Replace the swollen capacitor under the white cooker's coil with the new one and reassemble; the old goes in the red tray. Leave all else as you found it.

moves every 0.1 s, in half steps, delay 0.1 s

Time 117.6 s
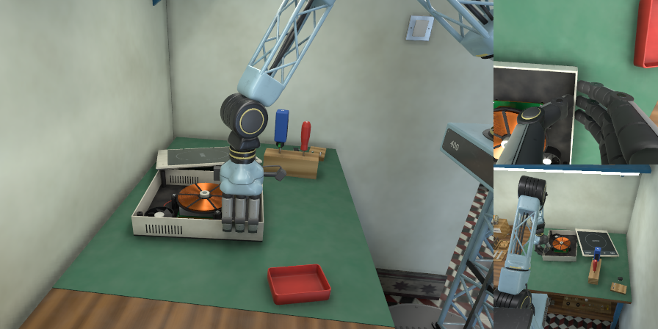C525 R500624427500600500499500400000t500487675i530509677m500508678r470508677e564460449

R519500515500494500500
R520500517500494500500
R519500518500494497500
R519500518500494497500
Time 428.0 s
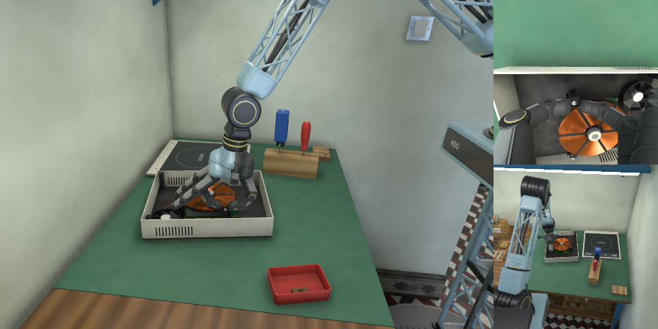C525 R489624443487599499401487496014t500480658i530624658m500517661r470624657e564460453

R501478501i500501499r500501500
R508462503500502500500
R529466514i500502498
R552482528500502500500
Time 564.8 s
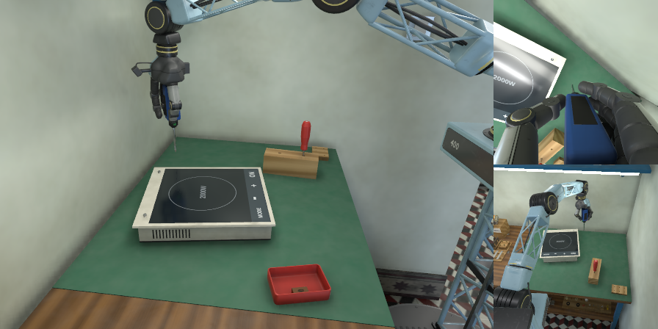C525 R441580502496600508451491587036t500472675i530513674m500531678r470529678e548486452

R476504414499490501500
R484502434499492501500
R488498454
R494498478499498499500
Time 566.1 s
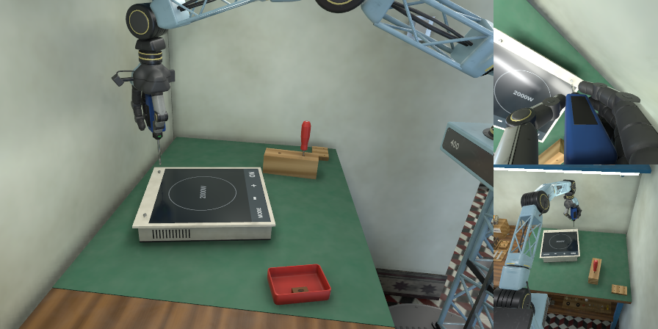C525 R435582483494599508445490583036t500472675i530513674m500531678r470529678e546487443

R500510503t500526490m500478493
R501516501
R501516499
R500510500
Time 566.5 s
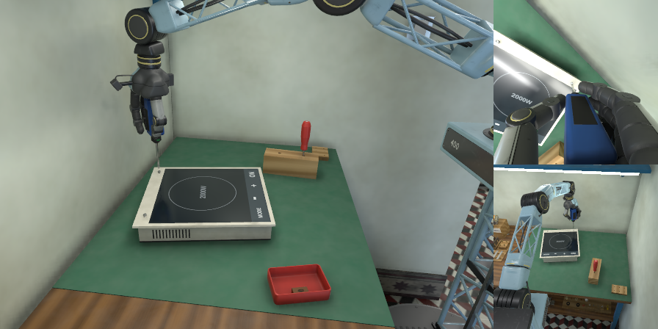C525 R434585484494599508445490583036t500472675i530513674m500531678r470529678e546488443

R500508500
R500510500
R501510501
R501514501
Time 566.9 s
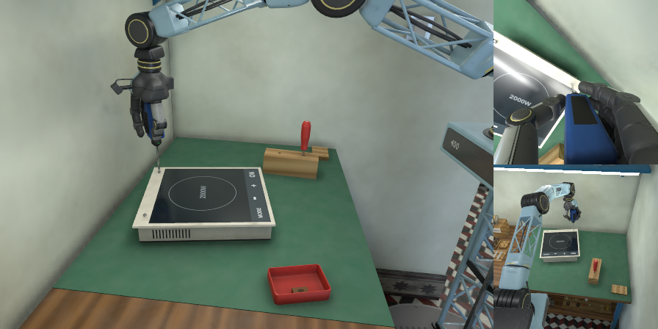C525 R434587483494599508445490583036t500472675i530513674m500531678r470529678e545488444

hold
R500514500
hold
hold
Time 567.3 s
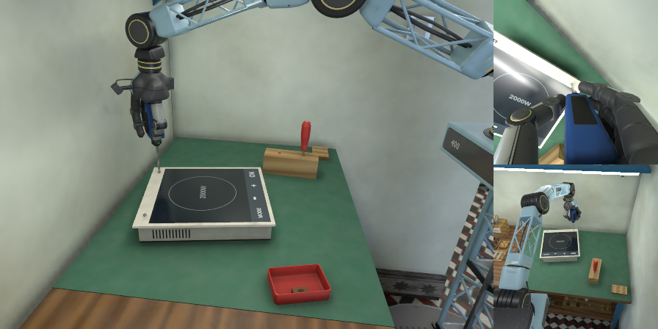C525 R434587483494599508445490583036t500472675i530513674m500531678r470529678e545489444

hold
hold
hold
R501514501
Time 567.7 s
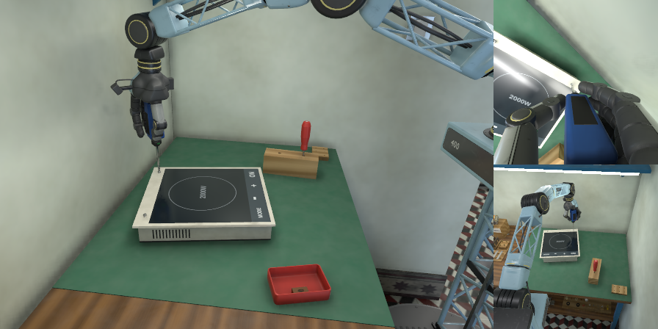C525 R434587483494599508445490583036t500472675i530513674m500531678r470529678e545489444

R501516501
R500518500
hold
hold
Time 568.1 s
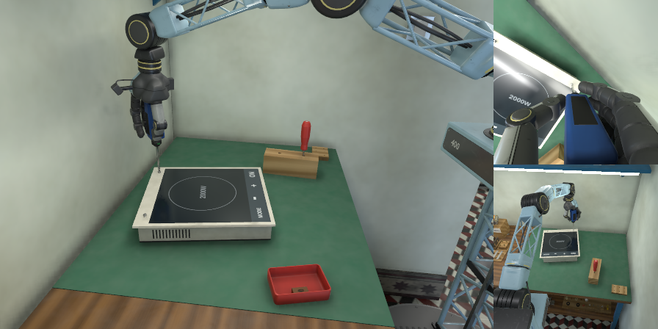C525 R434587483494599508445489583036t500472675i530513674m500531678r470529678e545489444

R501518501
hold
hold
R500518500
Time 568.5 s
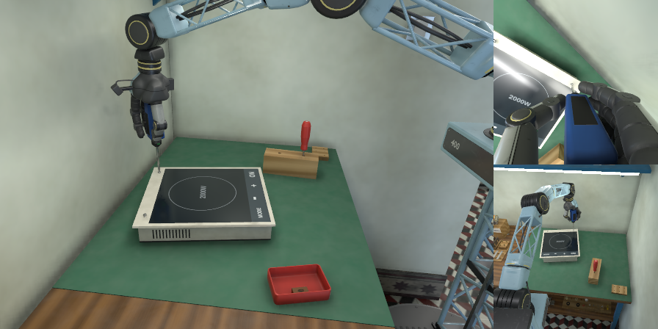C525 R434587483494599508445489583036t500472675i530513674m500531678r470529678e545489444

hold
R501518501
R501520501
hold
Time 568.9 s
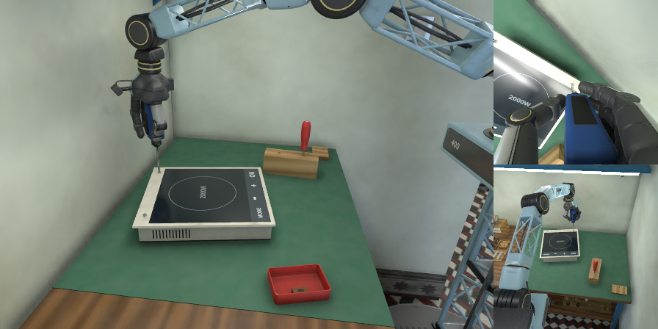C525 R434587484494599508445489583036t500472675i530513674m500531678r470529678e545489444

R500518500
hold
Rt500528488m500480495r500481495
R501518501
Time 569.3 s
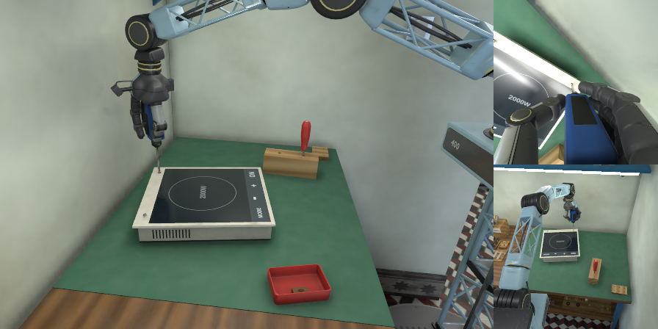C525 R434588483494599508444490582036t500472675i530513674m500531678r470530678e545489444

hold
R500518500
hold
hold
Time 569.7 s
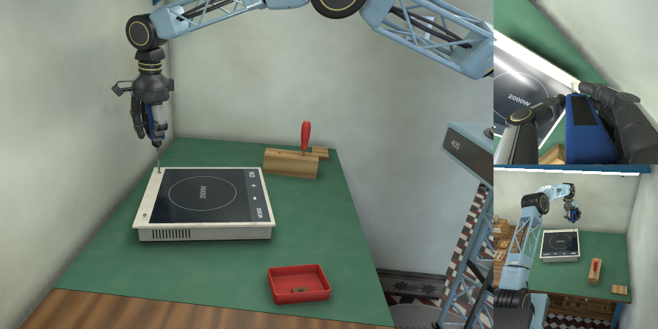C525 R435588484494599508444490582036t500473675i530513674m500531678r470530678e545489444

hold
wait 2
R499520501
hold
hold
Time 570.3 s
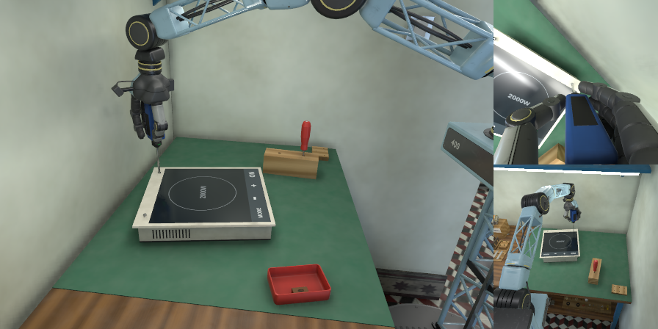C525 R435588483494599508443490582036t500473675i530513674m500531678r470530678e545489444

R500518500
hold
hold
R500520500
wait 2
R499512501
R499504501
R500502500501500501500
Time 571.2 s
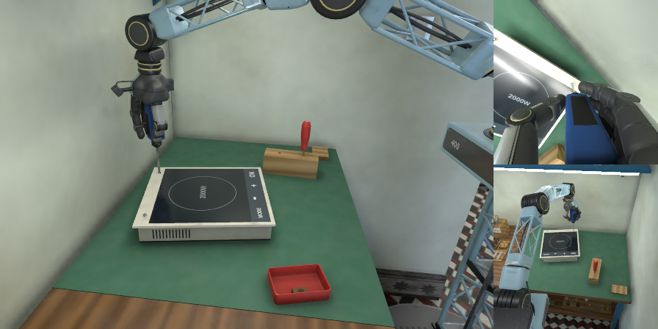C525 R434588483494599508443490582036t500473675i530513674m500531678r470530678e545489444

R500502500501496501500
R501498501
R501494501
R501484501
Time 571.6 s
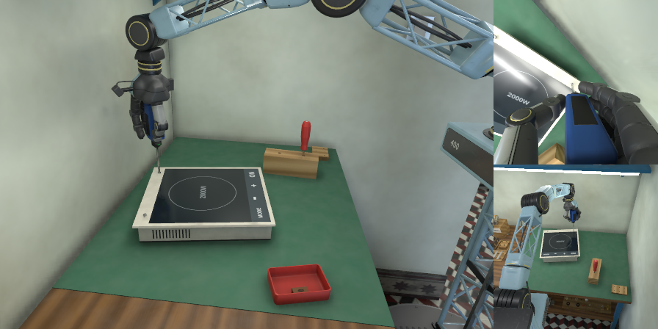C525 R435588483494599508441489580036t500473675i530513674m500531678r470530678e546488443

R500474500
R500474500
R500476500
hold
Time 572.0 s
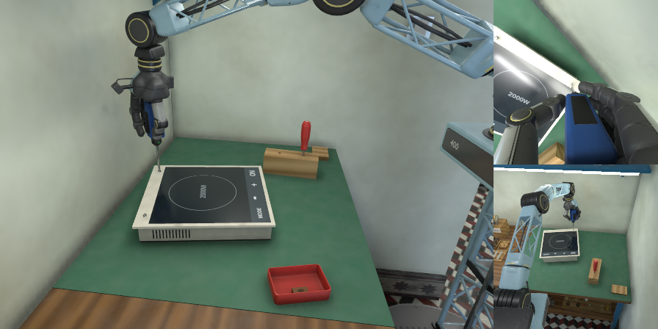C525 R435585483494599508442490580036t500472675i530513674m500531679r470530679e546487443

hold
R500496500
R500502500501500501500
R500506500
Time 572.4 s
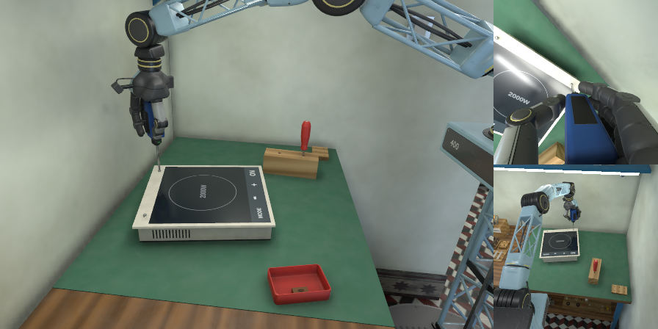C525 R434587484494599508441490580036t500472675i530513674m500531679r470530679e546488444

R501502499
R504496499
hold
hold
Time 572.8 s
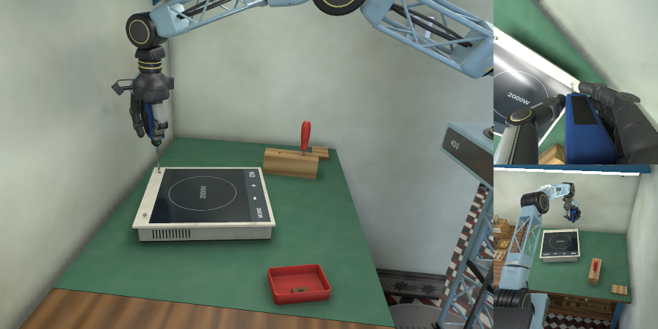C525 R435587484493599509442489581036t500472675i530513674m500531679r470530679e546487443

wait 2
R500498500500498500500
R500498500500494500500
R501498499500492500500
R501496499
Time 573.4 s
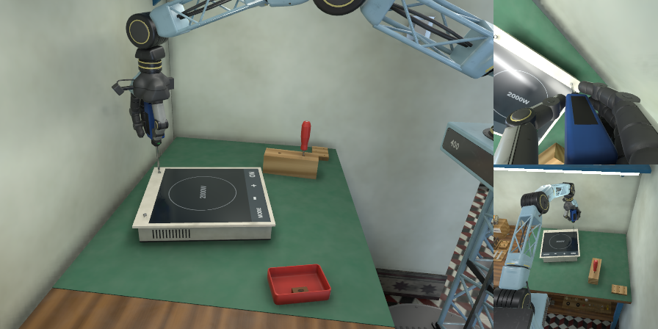C525 R434587484493599508439489579036t500472675i530513674m500531679r470530679e546487444

R501490499
R500482500
R500476500
R500486500
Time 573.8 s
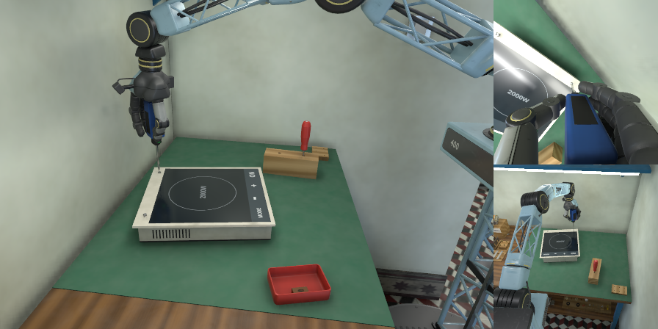C525 R434584483493599508438489578036t500472675i530513674m500531679r470530679e547486444

R501500501
hold
hold
hold
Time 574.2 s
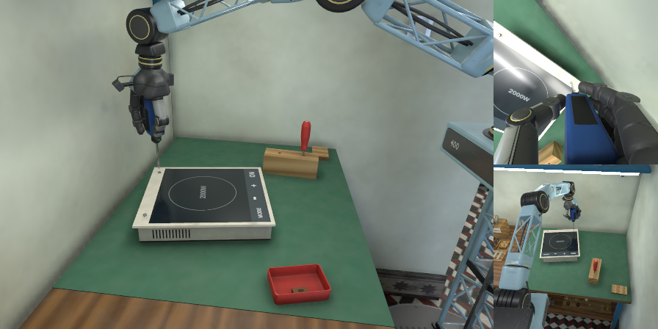C525 R435584484493599508438489578036t500472675i530513674m500531679r470530679e547486444

hold
R500488500
R500480494
R501480472500502500500
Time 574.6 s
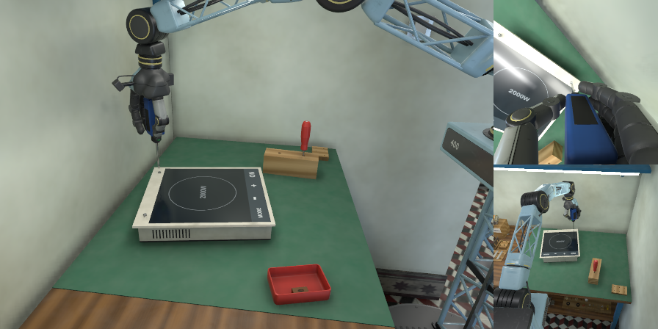C525 R434583484493599508438489578036t500472675i530513674m500531679r470530679e547485444

R506488444500504500500
R507490415500506500500
R508486396500506500500
R512490387500506497500
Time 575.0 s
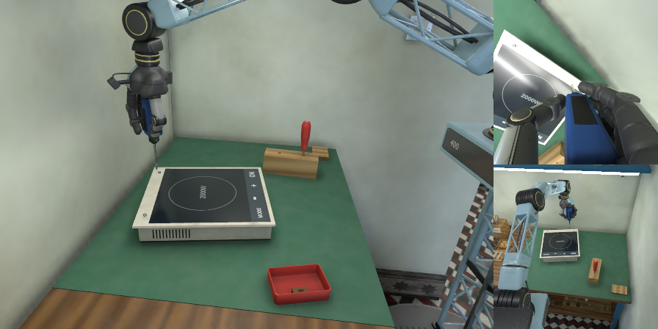C525 R436580466493599508442489580036t500472675i530513674m500531679r470530679e549480434

R515494385500506497500
R515500385500504500500
R516504386500504500500
R515506397
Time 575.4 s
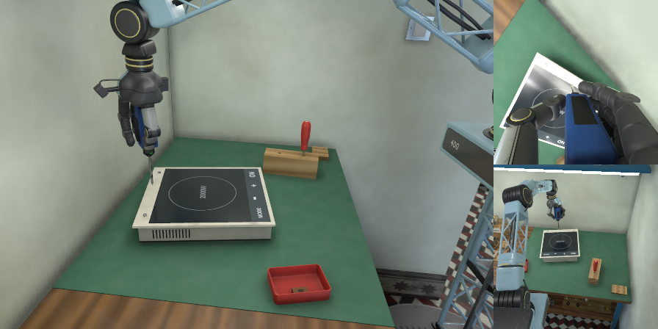C525 R439580441494599508445489583036t500472675i530513674m500531679r470530679e552475419

R513508413
R510506437
R506504459
R504502480
